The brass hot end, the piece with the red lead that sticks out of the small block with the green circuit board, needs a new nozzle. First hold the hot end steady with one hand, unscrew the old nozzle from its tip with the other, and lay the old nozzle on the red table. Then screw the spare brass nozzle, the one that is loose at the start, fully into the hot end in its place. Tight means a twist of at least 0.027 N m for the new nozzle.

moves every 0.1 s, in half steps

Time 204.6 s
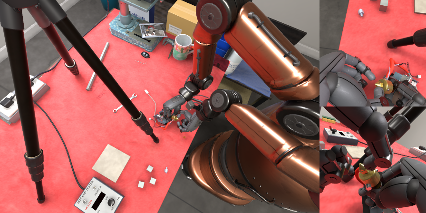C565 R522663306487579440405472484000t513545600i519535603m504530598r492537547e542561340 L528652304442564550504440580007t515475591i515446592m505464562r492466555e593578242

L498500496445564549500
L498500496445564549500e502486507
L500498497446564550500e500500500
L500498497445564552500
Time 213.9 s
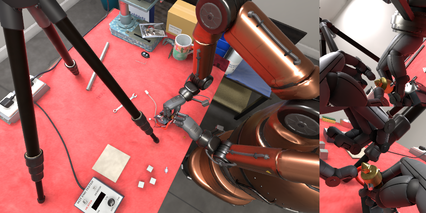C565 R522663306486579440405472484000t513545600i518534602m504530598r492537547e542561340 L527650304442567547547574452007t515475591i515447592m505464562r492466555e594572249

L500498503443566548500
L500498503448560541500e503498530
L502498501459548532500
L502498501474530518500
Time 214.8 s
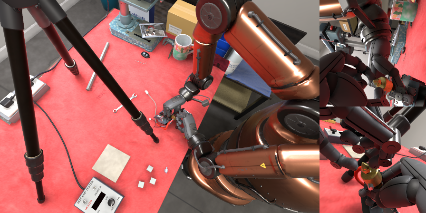C565 R522663306487579440405472484000t512545600i518534602m504530598r492537547e542561340 L527650304442567547496555417007t515475591i515447592m505464562r492466555e595571255

L501496506494496495500
L500494507500488490500i501505500e501486496
L499496502516476482500t500498499i500505499
L500498497534458473500t500502499i500505499
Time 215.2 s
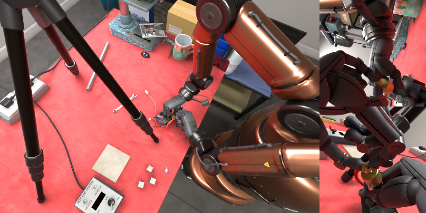C565 R522663306486579440405472484000t512545600i518534602m504530598r492537547e542561340 L527650305443570543509558419001t515472591i516452592m505464562r492466555e595569254

L500500497548442465500i500505499
L498502496552434459500t500497498i500503498e497504480
Rt507520488i491482487 L498502496556432457500t500495498i500501499m500500498r500500498
L500502497556432457500t501493498i501502499
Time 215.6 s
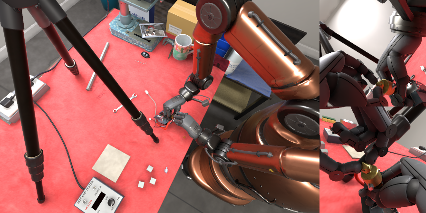C565 R522663306487579440405472484000t512545600i518534602m504530598r492537547e542561340 L526650305444570544553571454001t514474590i516455591m505464562r492466555e594570249

L501502496557430455500t501493498m500500497r500500497
L499502494556432454500t502493497i501505498m500500497
L499502494556432454500t502492497r500500498
L500502497555432456500t502491496i501506497m500500498r500500498
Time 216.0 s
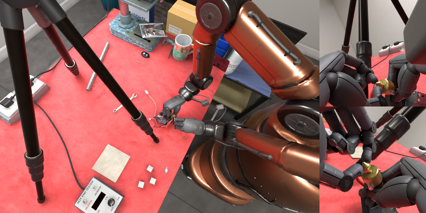C565 R521663306487579440405472484000t512545601i518534602m504530598r492537547e542561340 L526650304445570546584548527001t514473591i516455592m506464558r492466552e594571247

L500502497555432456500i501507496m500500498
L501502496554432453500t502489495m500500498r500499498
L501502498554430453500
L501502498553428454500t503488494i501508495m500499498r500499498
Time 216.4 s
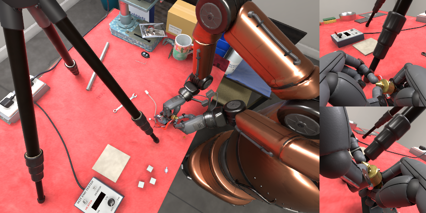C565 R521663306487579440405472484000t512545601i518534602m504530598r492537547e542561340 L527651303446570547564498577001t513472591i516455591m506464556r492465550e593573246

L503502500553428454500
L502502501552428456500t504487493i502509494m500499498r500499498
L502502501552428456500
L502502501552428456500
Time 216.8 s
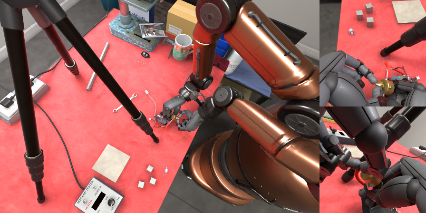C565 R522663306487579440405472484000t512545601i518534602m504530598r492537547e542561340 L528651304445569546508450586001t513472591i516455591m506462554r492464548e593578245

L500500503552428456500
L500500503553428457500
L500500503555428456500
L500500503555428456500
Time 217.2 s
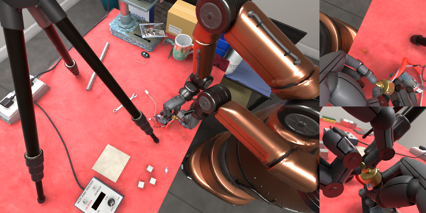C565 R522663306487579440405472484000t512545601i518534602m504530598r492537547e542561340 L529651305444570544449429547001t513472591i516455591m506462554r492464548e593585244

L500500503553430457500e503526480
L499500502550438462500
L499500502540452469500
Rt506520488 L499500502524468480500e501510486
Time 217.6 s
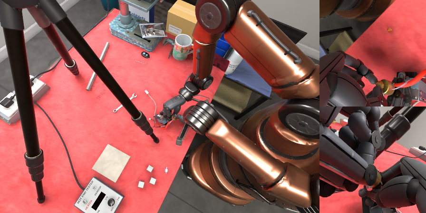C565 R522663306486579440405472484000t512545601i518534602m504530598r492537547e542561341 L529651305443570544420441491001t514472591i516455591m506462554r492464548e593592239

L499500502510486493500
Rt507522485i492484489
Rt507522486
hold
L501502498
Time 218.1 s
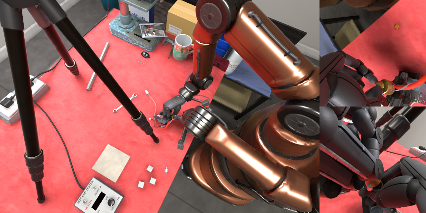C565 R522663306486579440405472484000t512545600i519534603m504530598r492537547e542561340 L529651305443570543419444483001t514472591i516454591m506462554r492464548e593591238

Rt507521486 L501500498
L504498498
L505494496
L508492493
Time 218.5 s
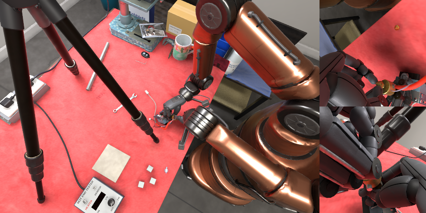C565 R522663306486579440405472484000t512545600i519534603m504530598r492537547e542561340 L529650305443570543419444483001t514472591i516454592m506462554r492464548e593591237

Rt507520487 L510488493
L508490493
hold
Ri492483488 L502498501
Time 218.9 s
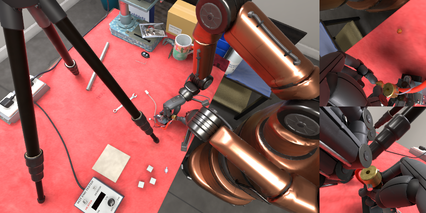C565 R522663306486579440405472484000t512545600i519534603m504530598r492537547e542561340 L531649303443570543419444483001t515472591i516454592m506462554r492464548e593590234

hold
hold
hold
L501494486489512505500
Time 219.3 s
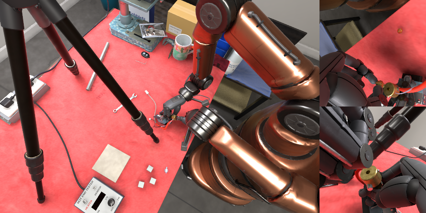C565 R522663306486579440405472484000t512545600i518534602m504530598r492537547e542561340 L531649304443570543419444483001t515472591i516454592m506462554r492464548e593590234

L500490473476528510500
Ri492483488 L500490470463542513500
L498492472455550517500
L498492472450558521500
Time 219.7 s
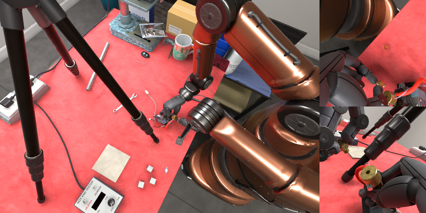C565 R522663306486579440405472484000t512545600i518534602m504530598r492537547e542561340 L531647298448575541425437522001t515472591i516454592m506462554r492464548e593583238

Rt506520487 L501496471449562520500
L503502472450566518500
L503506472452568515500
L503510472455568514500
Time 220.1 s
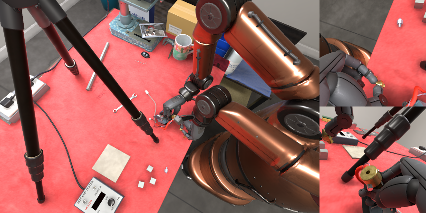C565 R522663306486579440405472484000t512545600i518534602m504530598r492537547e542561340 L531647292455582535453445569001t515472591i516454592m506462554r492464548e593577243

L503512472458568514500
Rt506520488 L503510472459570512500
L503510472459572512500
L503510472462572512500
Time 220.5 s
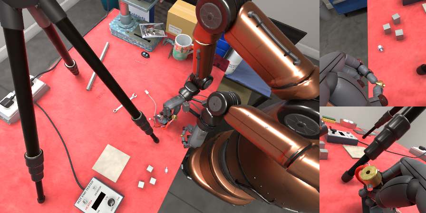C565 R522663306486579440405472484000t512545601i518534602m504530598r492537547e542561340 L532650285465589528511474596001t515472591i516454592m506462554r492464548e594571242

L503510472464572509500
L503512472466574505500
L502512474469576505500e507480463
L502510474470576503500e508482459
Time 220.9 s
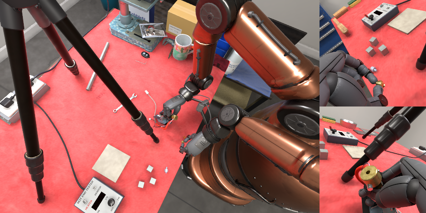C565 R522663306487579440405472484000t512545601i518534602m504530598r492537547e542561340 L533653279474594521563500578001t515472591i516454592m506462554r492464548e595566236

L502512474470578503500
L501516486474578501500
L500520497477578501500
L496522505478578499500
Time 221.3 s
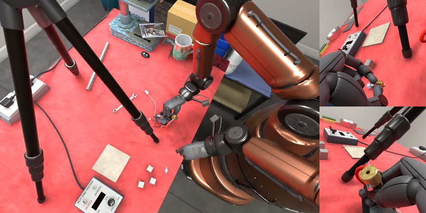C565 R522663306486579440405472484000t512545601i518534602m504530598r492537547e542561340 L533657276483598514595513527001t515472591i516454592m506462554r492464548e597562229

L495526511481580496500
L493526512482580494500
Ri492482487 L496526512485578494500
L496522512488570493500
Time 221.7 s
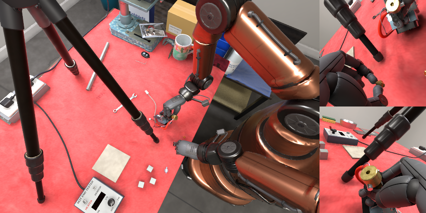C565 R522663306486579440405472484000t512545601i518534602m504530598r492537547e542561340 L532662277491599507596510473001t515472591i516454592m506462554r492464548e597563229

Rt507520488 L496520512490564493500
L496522512493556492500
L498528513495546494500
L497530515496528495500
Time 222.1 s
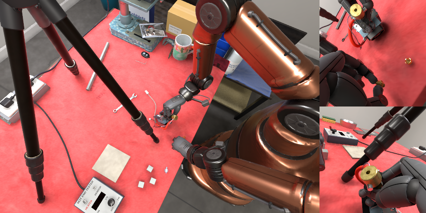C565 R522663306486579440405472484000t512545601i518534602m504530597r492537547e542561340 L531668280499600501571501430001t515472591i516454592m506462554r492464548e595568233

L497530515500512497500
L499518509500504500500
Ri491482487
L500498500
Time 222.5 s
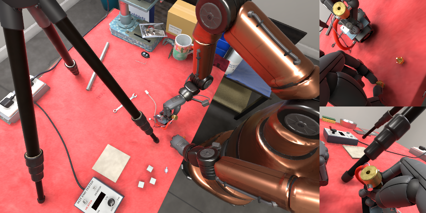C565 R522663306486579440405472484000t512545601i518534602m504530597r492537547e542561340 L531672282500600500567500426001t515472591i516454592m506462554r492464548e594573236

hold
L500500500
Ri491482487 L500504500
L500508500
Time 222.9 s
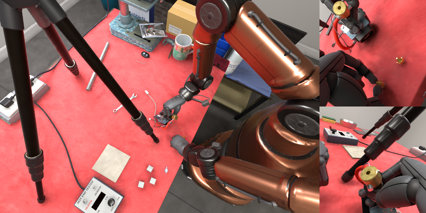C565 R522663306486579440405472484000t512545601i518534602m504530597r492537547e542561340 L531673282500600500567500426001t515472591i516454592m506462554r492464548e594573236

L500510500
L500510500
L500508500
L500504500
